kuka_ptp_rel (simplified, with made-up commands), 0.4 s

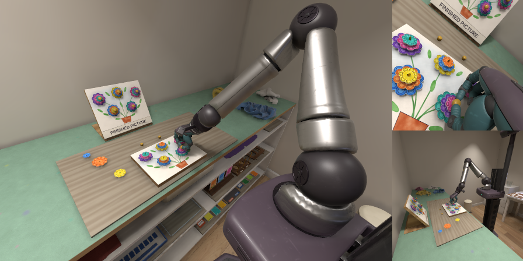R joints 32 47 45 120 -129 25 105, 514 80 52, 0 0 -100, 98 22 0, 2, tips 19 34 107, 18 57 108, 7 45 63, -10 43 56, -22 42 51. Torso joints 743. Base. Camera -3 366 542, 69 -47 -56, -51 -86 9

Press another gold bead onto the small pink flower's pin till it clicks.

PTP_REL {A1 0.05, A2 0.86, A3 0.13, A4 -0.08, A5 -0.77, A6 0.64, A7 0.30}
GRIP(0.0)
